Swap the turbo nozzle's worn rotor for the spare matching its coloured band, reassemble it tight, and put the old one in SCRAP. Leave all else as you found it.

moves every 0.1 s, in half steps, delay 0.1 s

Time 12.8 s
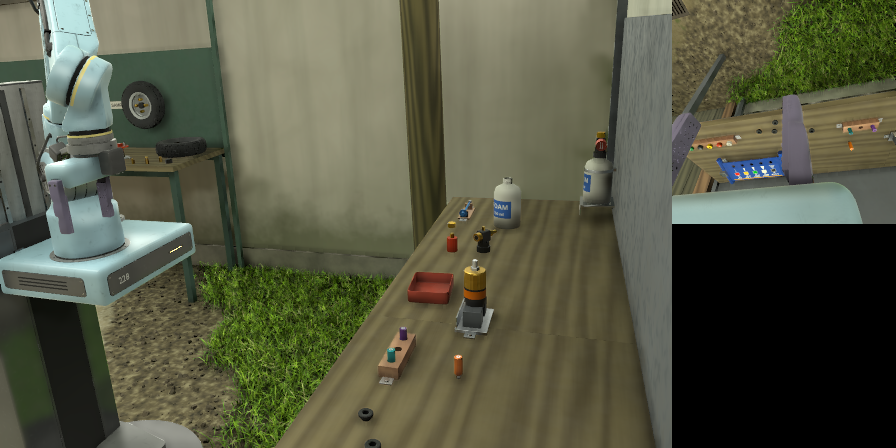C518 R409558466500600499535501594072e381461528

hold
B505500500
B518500500
B533500500
B544500500
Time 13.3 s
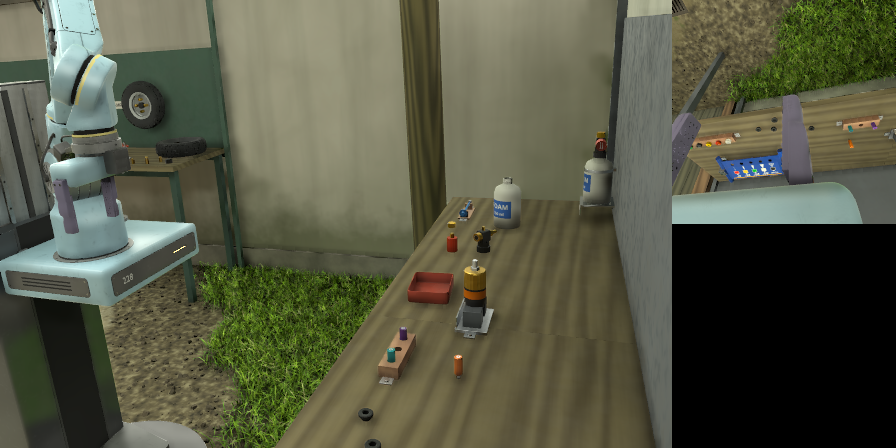C518 R413558465500600499535501594072e384461527

B546500500
B540500500
B526500500
hold
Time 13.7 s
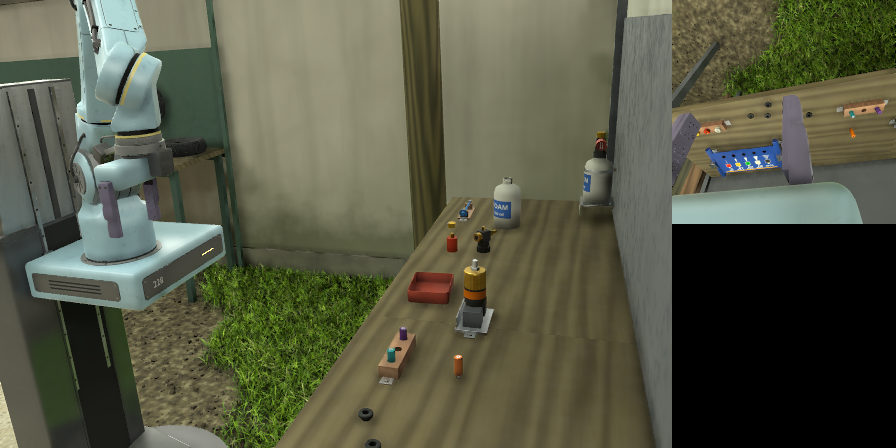C518 R431558458499600499535501594072e401461521

hold
hold
hold
hold
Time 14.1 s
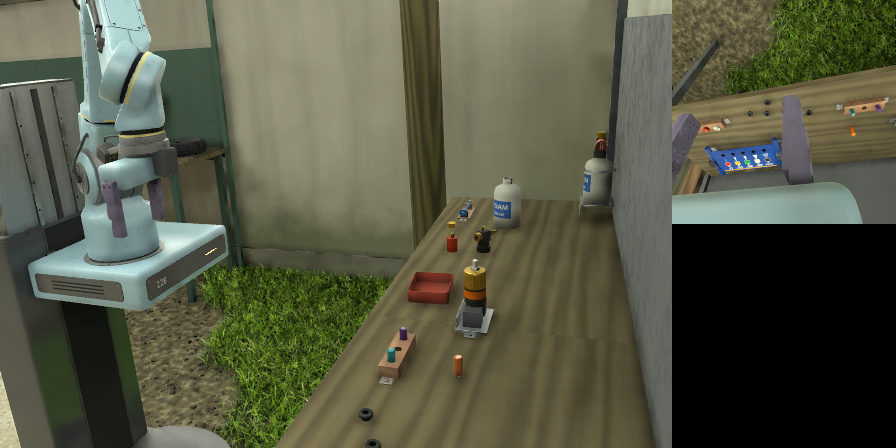C518 R432558458500600499535501594072e403461520

R502500501500500500488
R514504506
R529508515499500498500
R550512524
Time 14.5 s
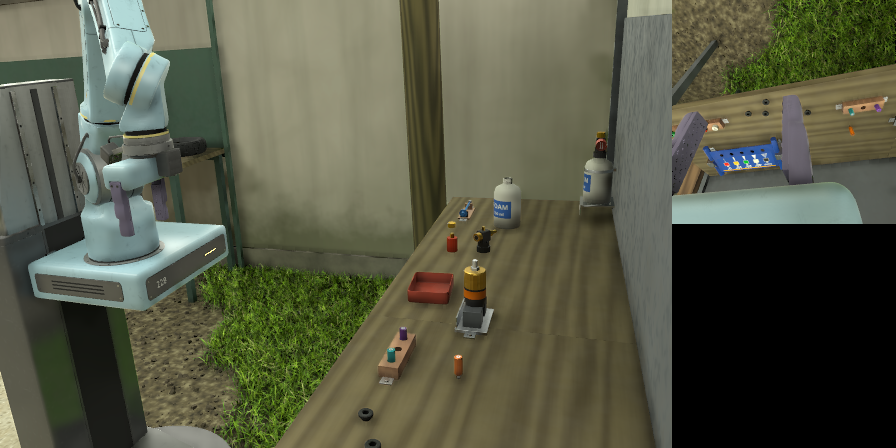C518 R433558459500600499535501594061e404461520

R571516530499502498500
R587522536499502496500
R595524543499502496500
R597524544
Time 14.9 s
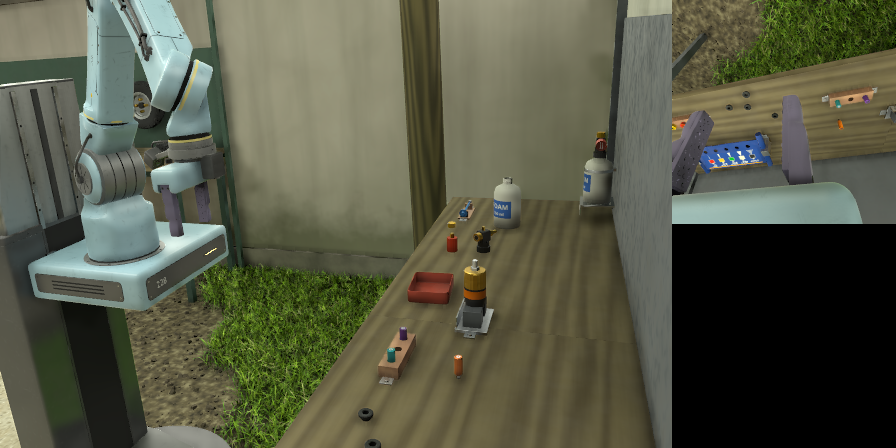C518 R452563467502600499536500593060e412464521

R597524544499502498500
R599526543499502496500
R597526544499502496500
R597526544
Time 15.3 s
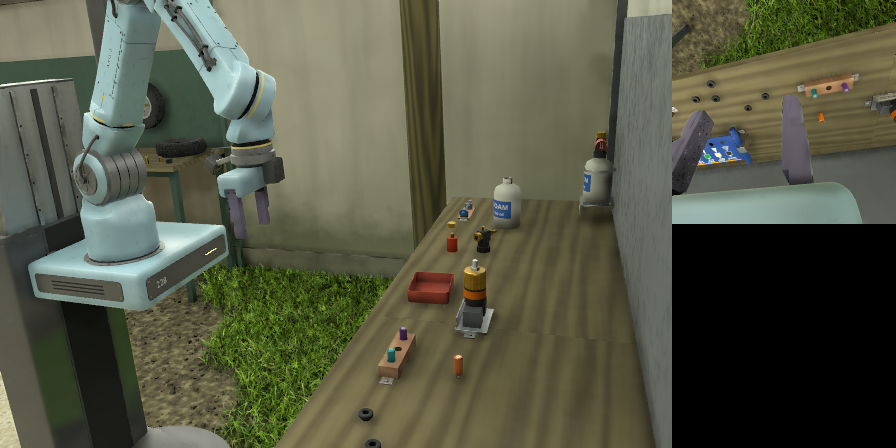C518 R474569477504600498538500593060e424468522

R599526543499500496500
R598526541499502496500
R597526542499502496500
R597526544
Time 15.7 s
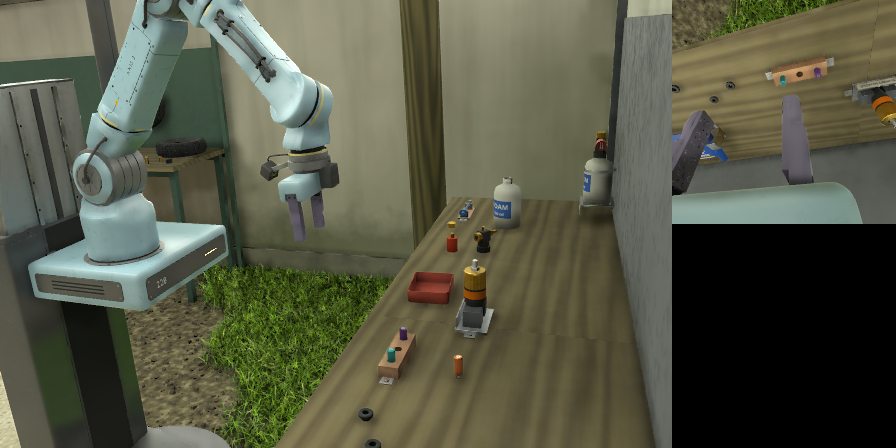C518 R493574485506600497538500592060e434473523

R597526542497502497500
R598526542
R599528543499502496500
R597528542
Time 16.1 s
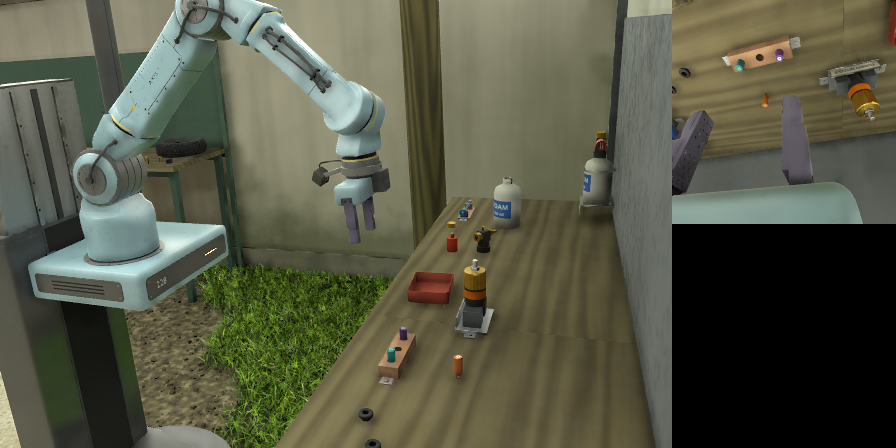C518 R514579494508600496539501592060e447483527

R597528542499500496500
R599528543499500496500
R597528542499502496500
R592528541499502496500
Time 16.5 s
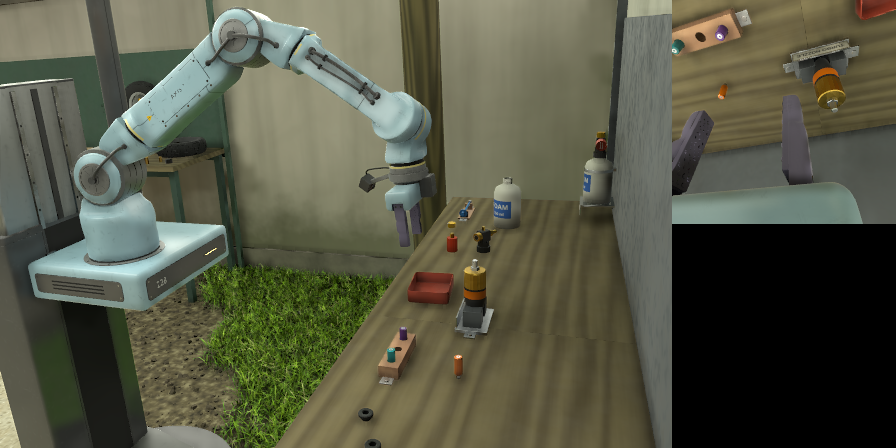C518 R538586505510599495540500591060e464500532

R587530538499502496500
R575526533
R559522527499500496500
R542518518
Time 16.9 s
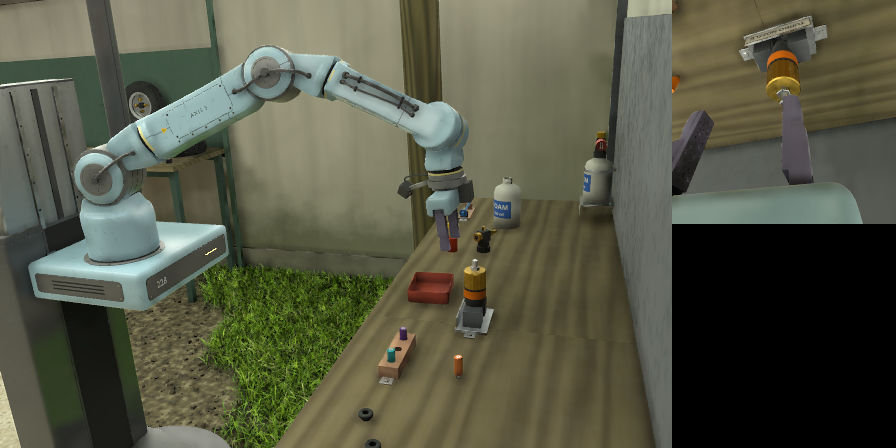C518 R553591512512599495541500591060e472513535

R528516511
R514510505
hold
hold
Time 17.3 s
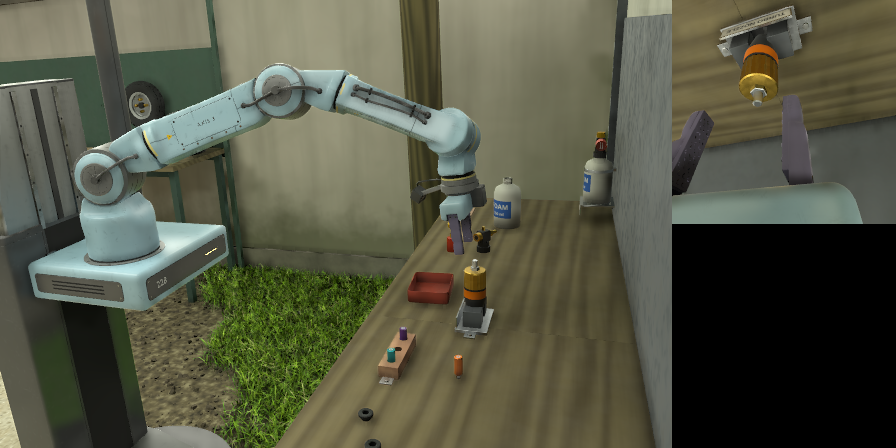C518 R558594514513599494541500591060e476521536

R501504498496500495500
R503508497495500489500
R507514496493500481500
R511520495489502476500
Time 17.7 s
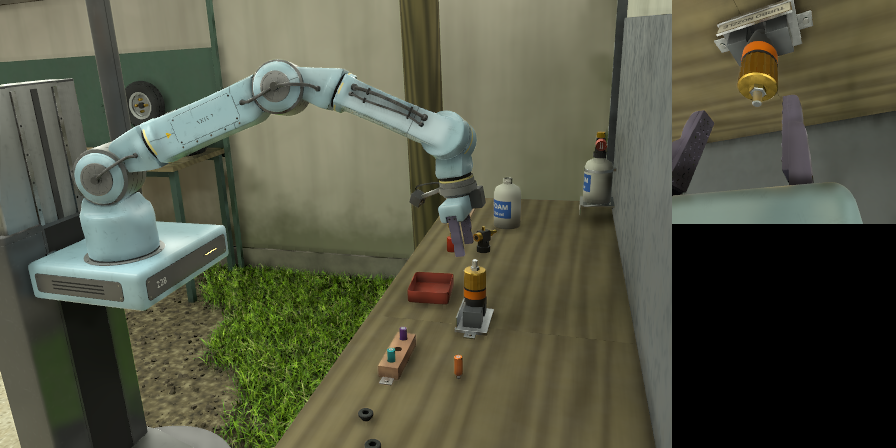C518 R559595513518598492541500591060e475519536

R513524494486502471500
R513528494485500467500
R512528492485500469500
R512526492486500473500
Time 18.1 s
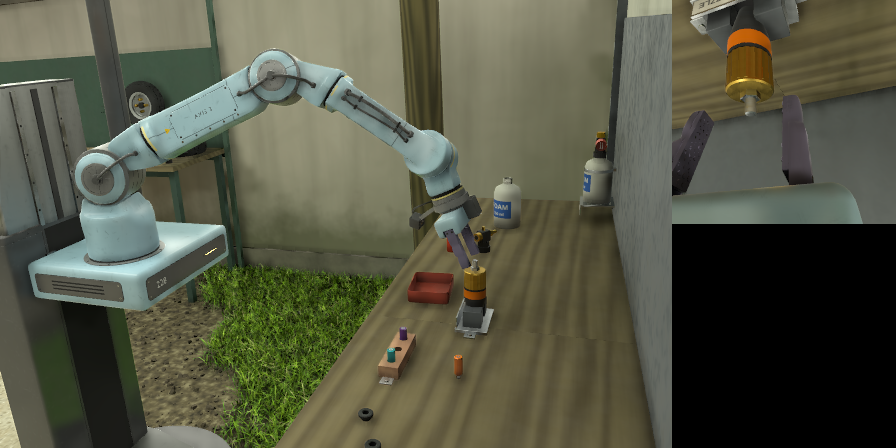C518 R562601512539590482541500591060e473515540

R509524495490500478500
R505520496493500483500
R503524497495500491500
R502526501
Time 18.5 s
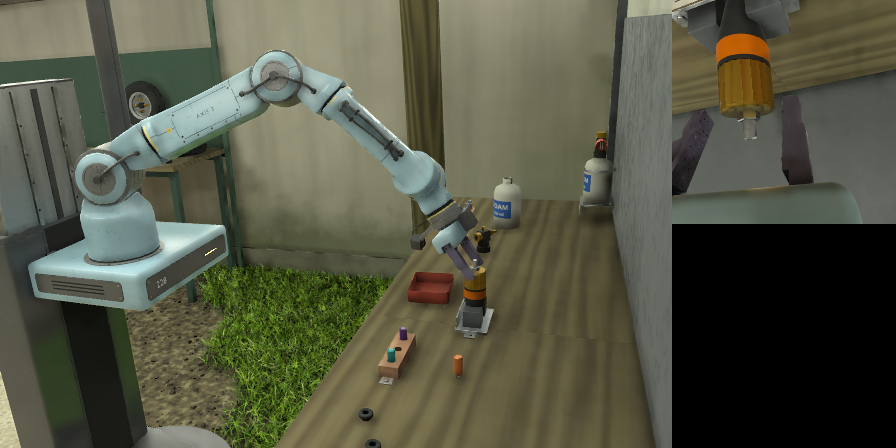C518 R564607511552582476541500591060e474516544

R501518502
hold
hold
R497504490
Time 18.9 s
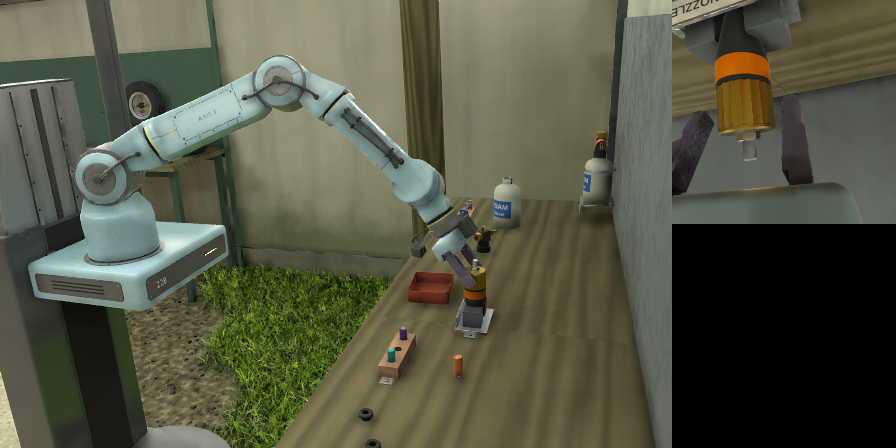C518 R564609512552582476541500591060e475518544

R496508485500500500471
R495508489
hold
R499500498
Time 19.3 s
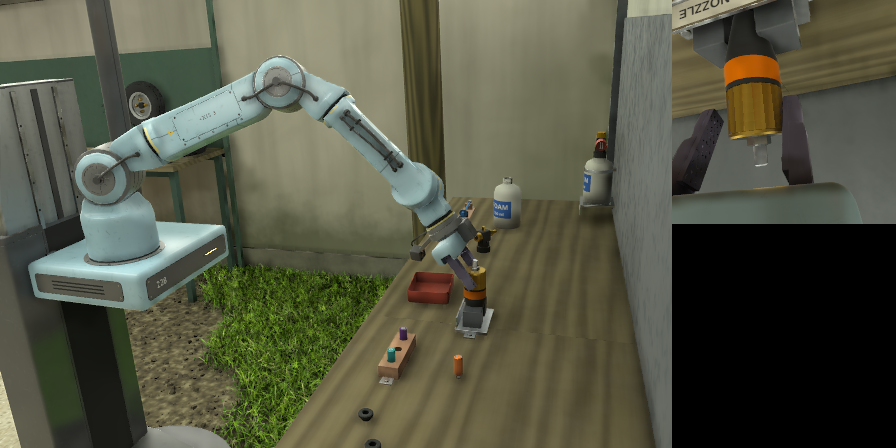C518 R563610510553582476541500591040e475518542

hold
hold
hold
hold
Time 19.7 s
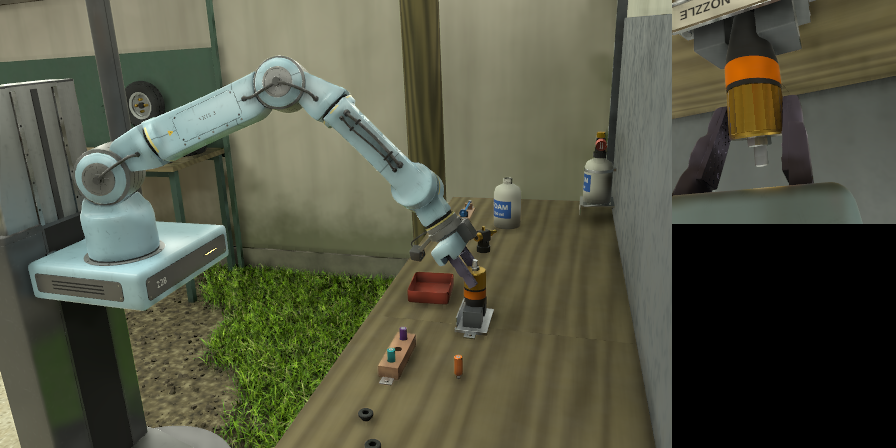C518 R563610510553582476541500591040e475518542

R496502501501474502500
R493502504501448502500e479482400
R490504503501436502500e473490377
R489504505501436502500
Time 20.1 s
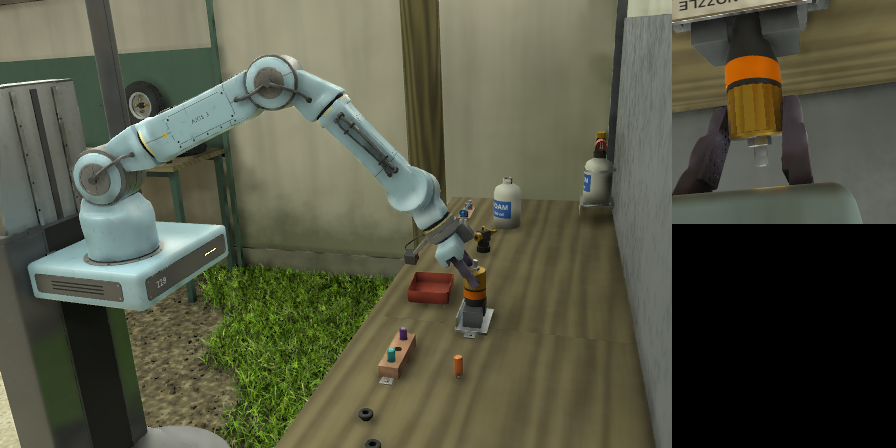C518 R562610510557582489519500598040e473516532

R489504505501436502500
R489504505501434502500
R489502505502434501510
R493502504502452501505
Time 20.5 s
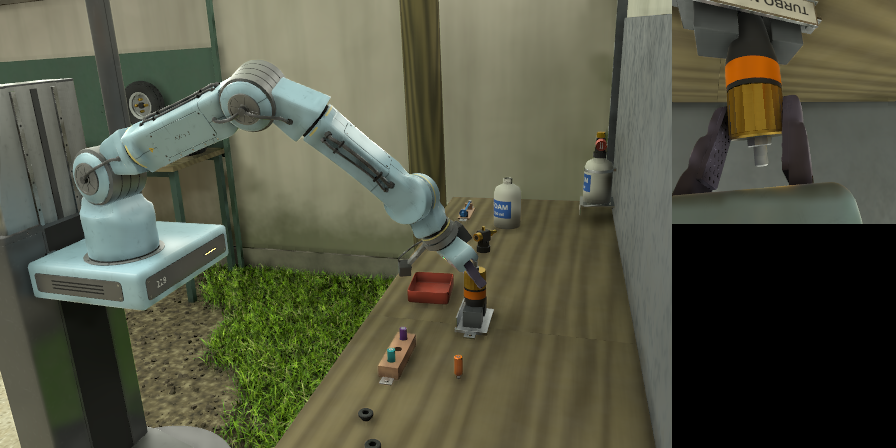C518 R559610510554582519466500594041e464522501

R497502503502478499500
R501500502500494500500
hold
R490500494
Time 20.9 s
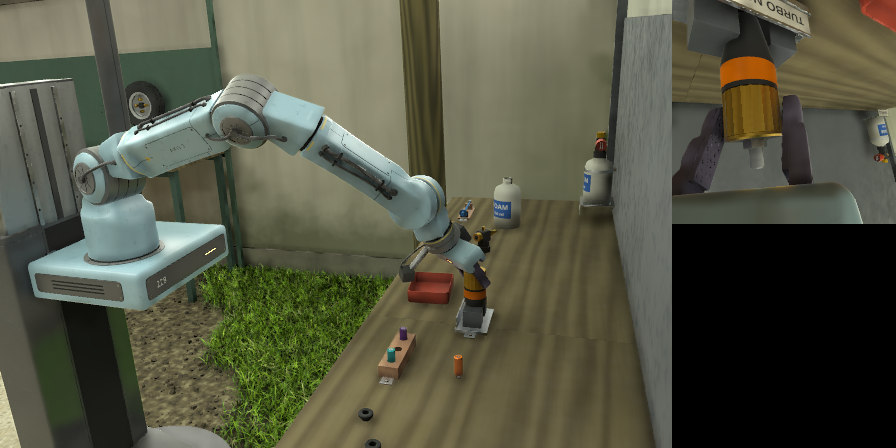C518 R559610510551582525457500590045e463525497

R475500484
R472498489
R479498508
R501500520
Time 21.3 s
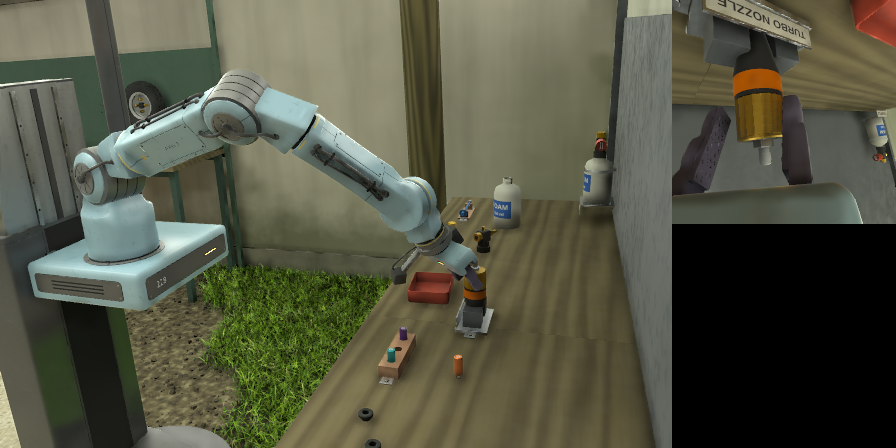C518 R554610509551582525457500590045e461523495

R522502521
R538500527
R541500530
R534500520
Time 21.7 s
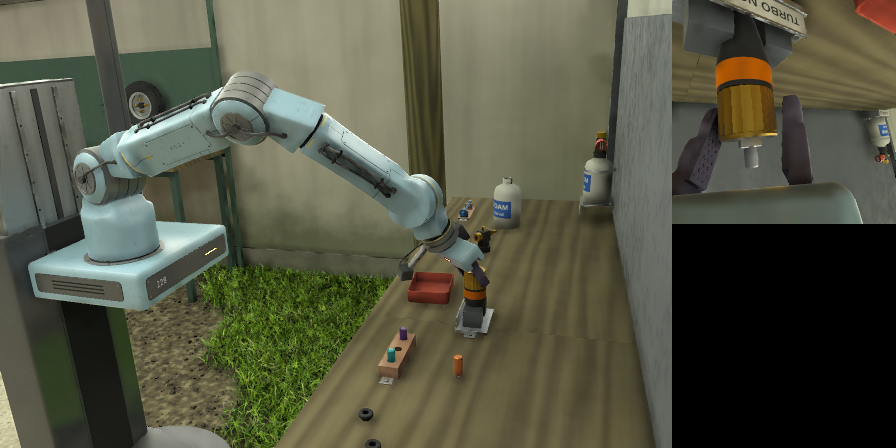C518 R560610512552582524457500590047e465525500

R521502501502498499500
R501502487
R478500479
R463498479
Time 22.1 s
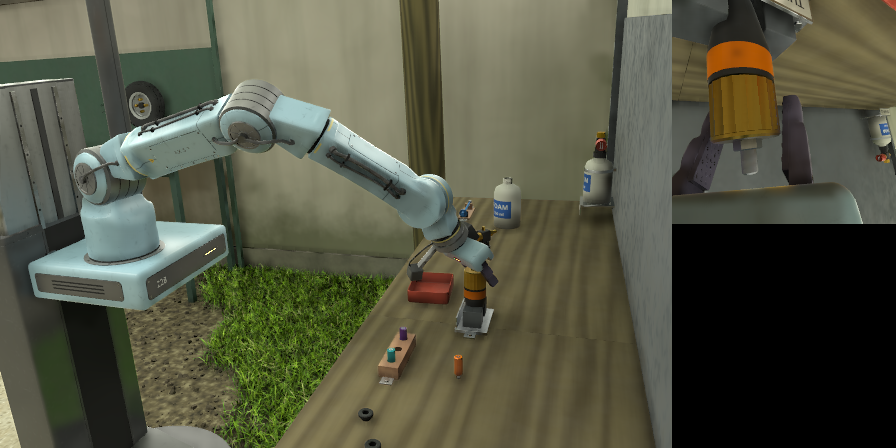C518 R562610511551582525457500590045e466527500

R459498480
R467500492
R477500508
R501500520
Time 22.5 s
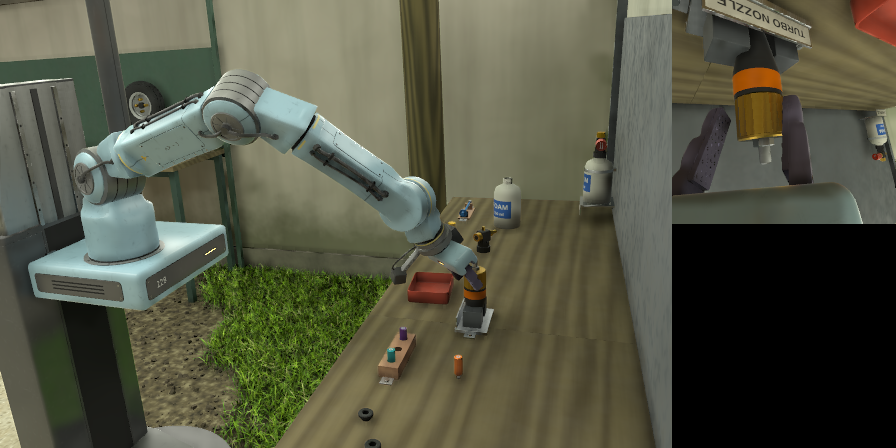C518 R554610509552582525457500590046e460522494

R525502522
R539502529
R541502530
R534500518
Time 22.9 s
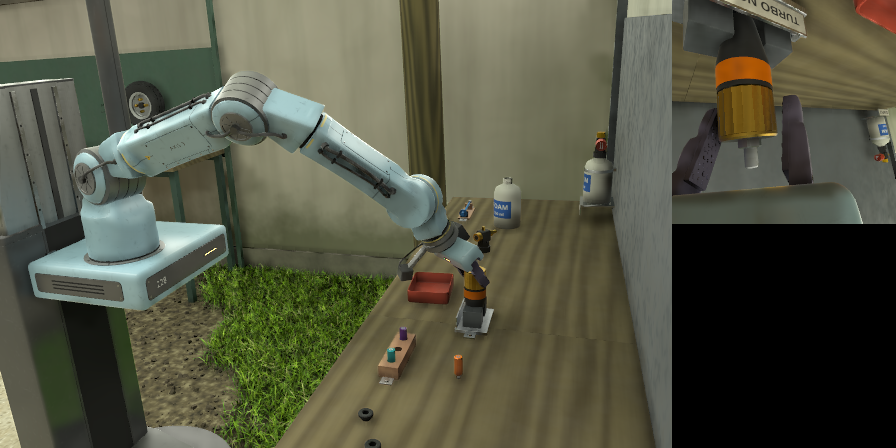C518 R560610512552582524457500590047e465525499

R521500500
R501500487
R478500481
R463500479
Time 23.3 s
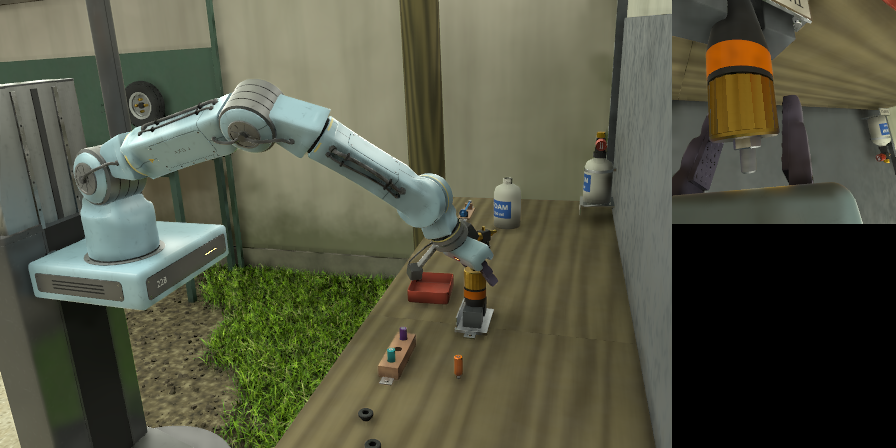C518 R562610511551582525457500590045e466527500

R461500479
R469500492
R480500510
R499500521
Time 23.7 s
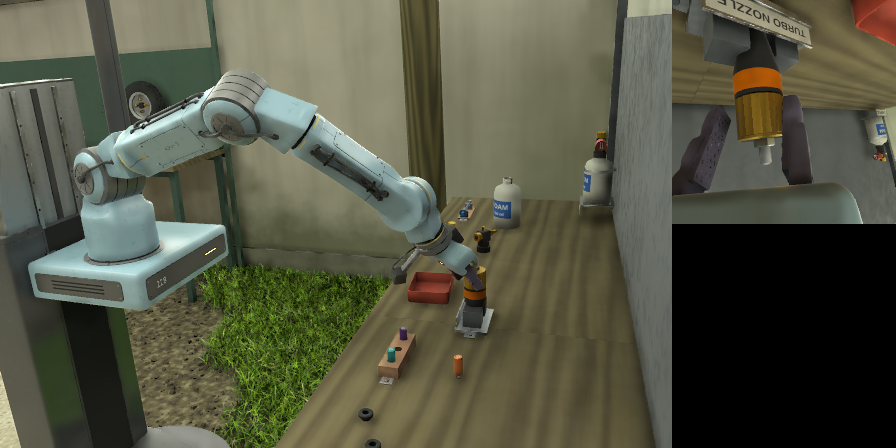C518 R554610509552582525457500590045e461523494

R522502521
R539500529
R542500532
R534500518
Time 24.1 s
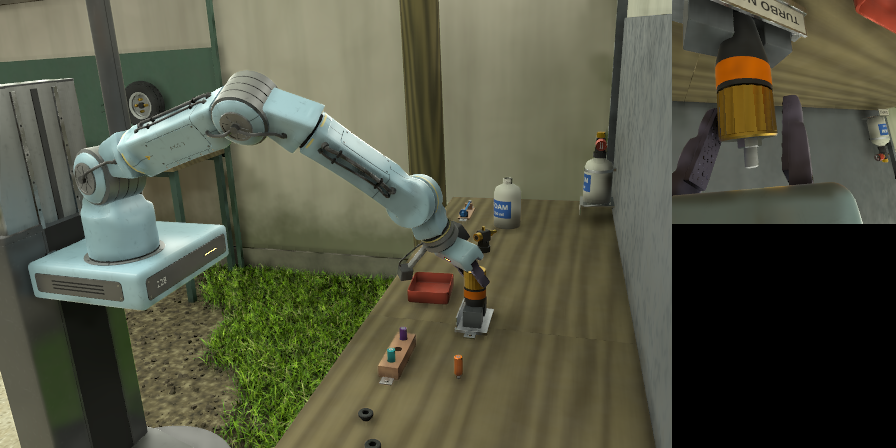C518 R560610512552582524457500590047e465525499

R521500501
R501502487
R478500479
R463500479
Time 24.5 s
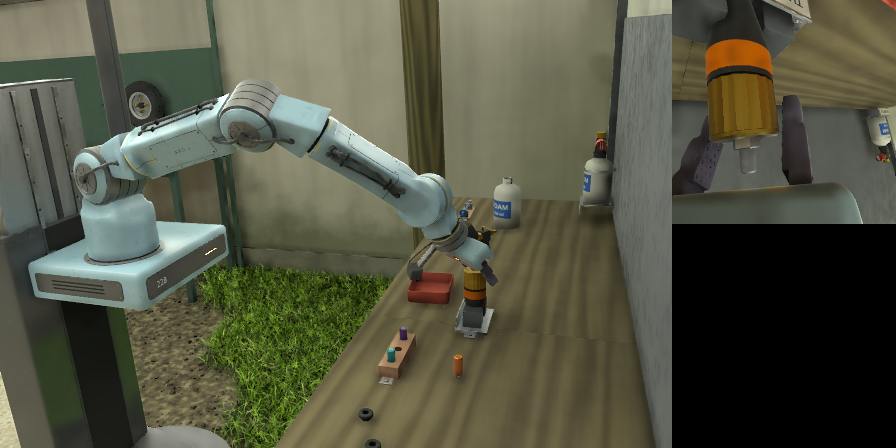C518 R562610511551582525457500590045e466527500

R462498481
R467500492
R477500508
R501500520
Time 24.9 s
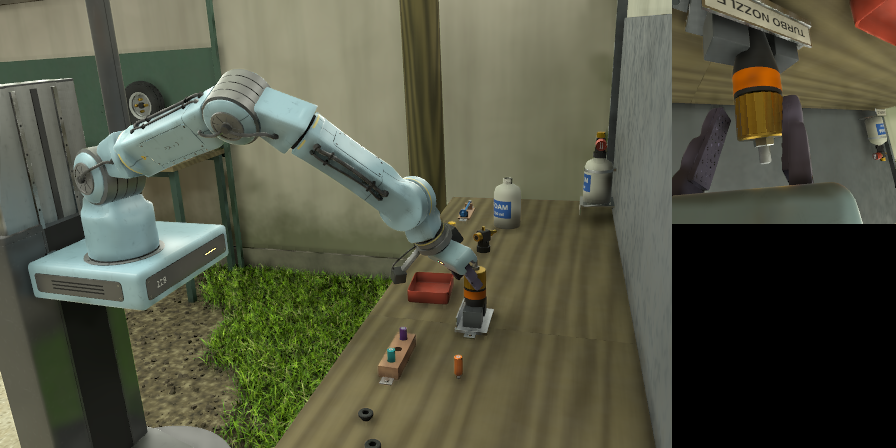C518 R554610509552582525457500590045e461523494

R525500522
R539500529
R541502530
R534502518
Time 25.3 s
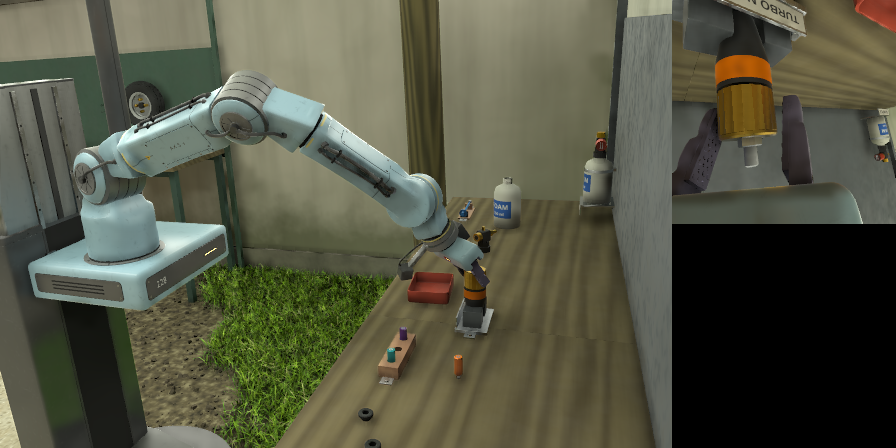C518 R559610512552582524457500590047e463523498

R521502502
R499500488
R476500482
R472498487
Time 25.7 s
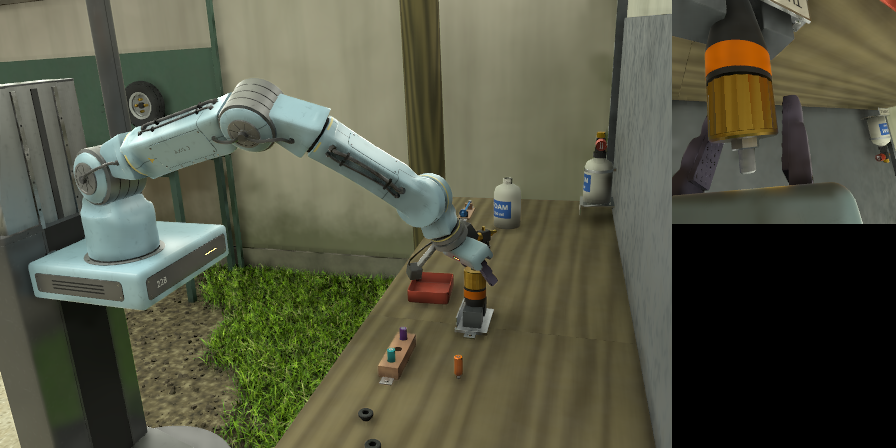C518 R562610512551582525457500590045e466527500

R486500495
hold
hold
R497498497
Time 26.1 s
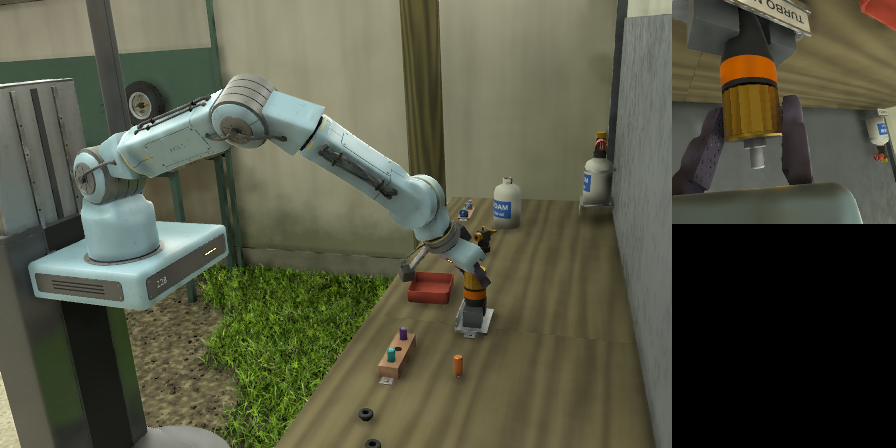C518 R559610510552582525457500590045e463525497

R486500485
R473500478
R474502495
R483502515
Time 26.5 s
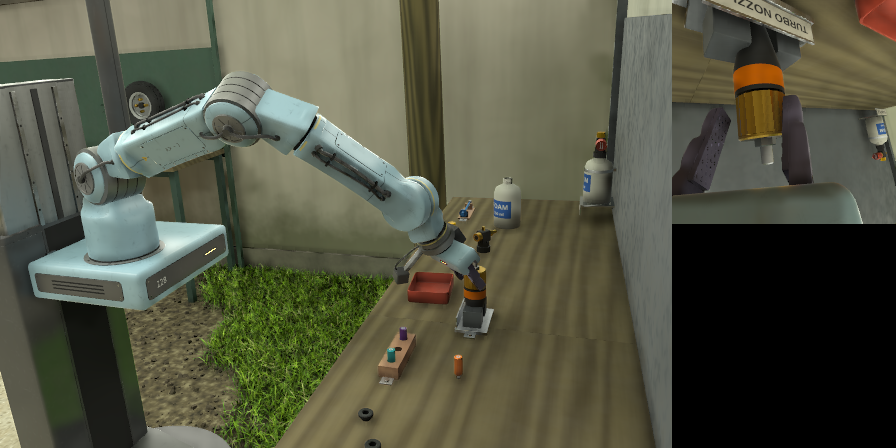C518 R555610508552582525456500590045e461524494

R507500527
R529500523
R541500528
R540500526
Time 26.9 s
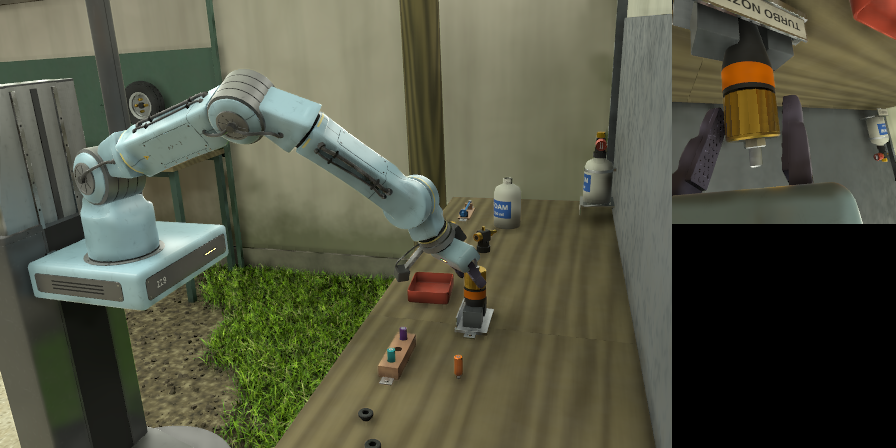C518 R559610512552582524457500590047e464524498

R531500508
R518502489
R494502477
R471500477
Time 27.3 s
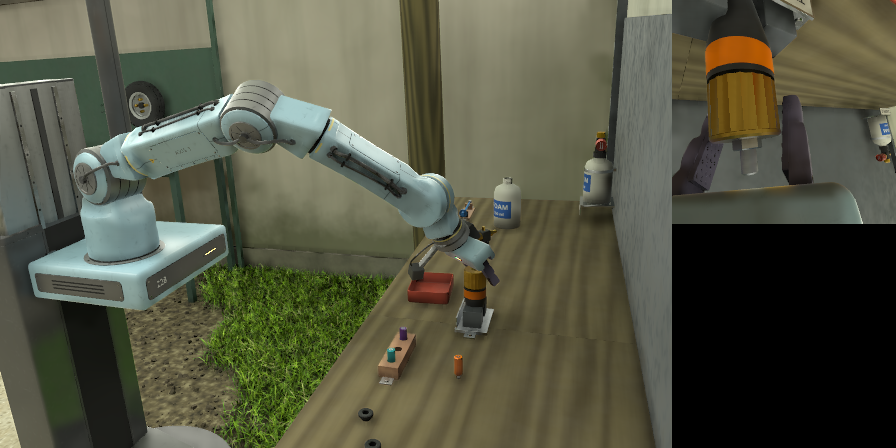C518 R563610512551582525456500590045e466528500

R459498472
R460498476
R469500494
R483500513
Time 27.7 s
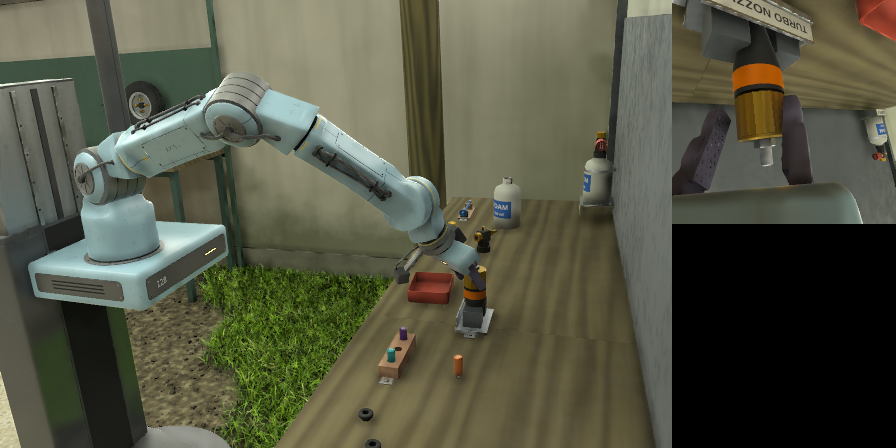C518 R555610508552582525456500590045e461524495

R507500527
R529500523
R541500528
R540500526
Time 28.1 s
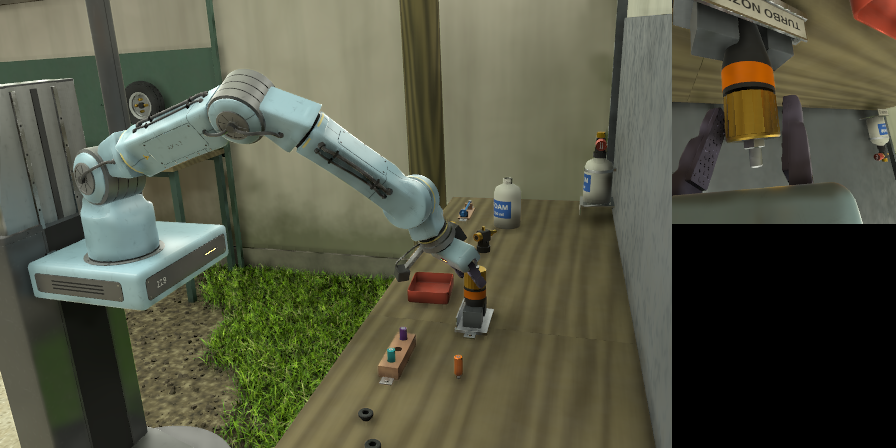C518 R558610511552582524457500590047e462523497

R531502508
R517502487
R494500477
R471498477
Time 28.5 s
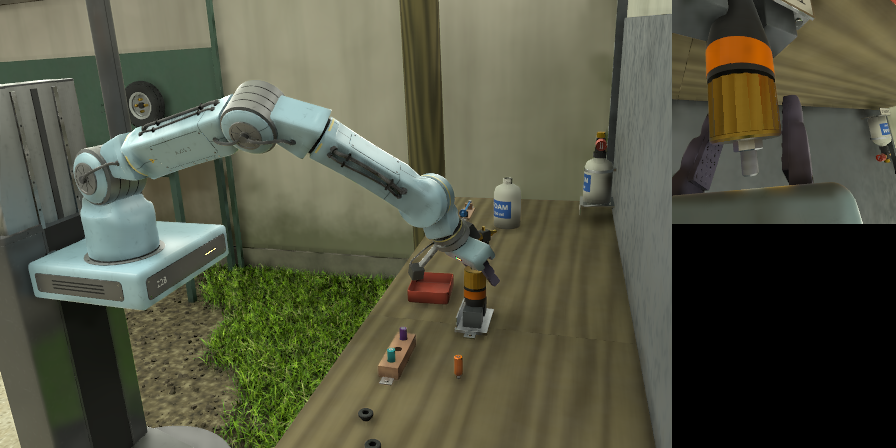C518 R563610512551582525456500590045e466528500

R459498472
R460500476
R469500494
R483500513
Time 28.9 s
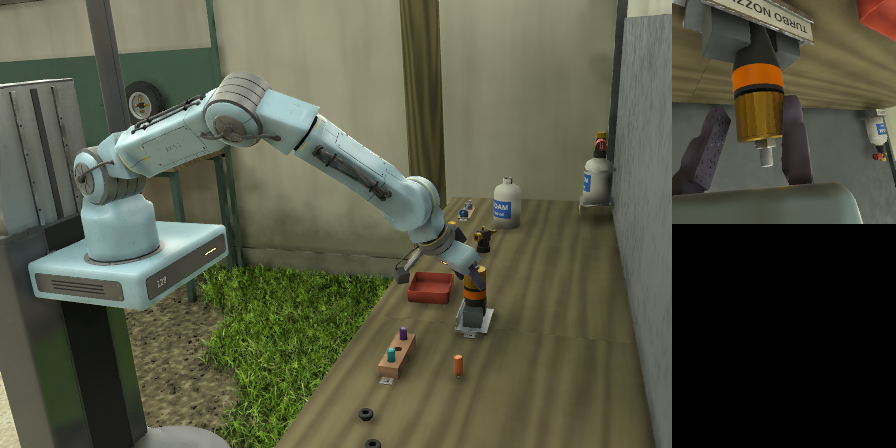C518 R555610508552582525457500590045e461523494

R507500525
R530500525
R541500528
R540500526
